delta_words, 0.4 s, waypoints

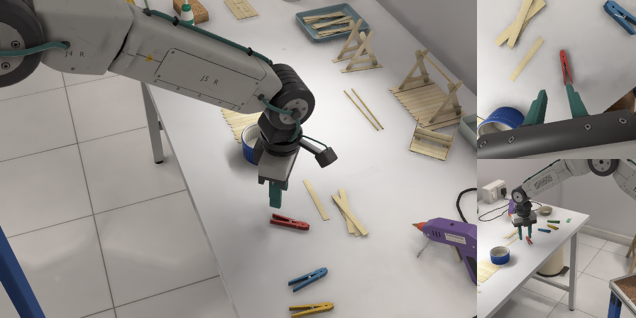R 57 783 706, 0 100 0, -32 0 -95, 35. Camera 1585, -2 70 71, 100 2 0

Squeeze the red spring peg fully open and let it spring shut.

R left 5 down 4 near 9
